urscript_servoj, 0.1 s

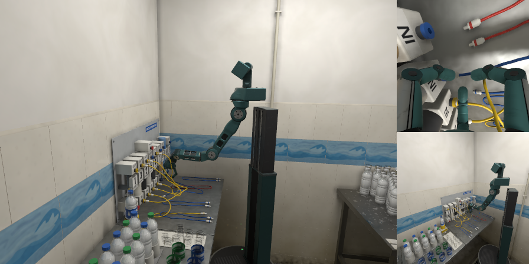R joints 24 24 68 -31 -52 -128, 551 -262 105, 19 -8 -98, -43 89 -16, 31, tips 0 -24 137, 21 12 136, -21 12 136. Torso joints 827. Base. Camera 712 1593 849, -21 -96 -20, -98 21 1
servoj([0.4269, 0.4269, 1.1824, -0.5389, -0.9015, -2.2266])
rq_move(201)
set_thumb([0.000, -0.024, 0.137])
set_index([0.021, 0.012, 0.136])
set_middle([-0.021, 0.012, 0.136])
set_torso([0.827])
set_base([0.000, 0.000, 0.0000])

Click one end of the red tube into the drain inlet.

servoj([0.4899, 0.3339, 1.3608, -0.4166, -0.9357, -2.3842])
set_index([0.021, 0.013, 0.137])
set_base([0.000, 0.000, -0.0001])
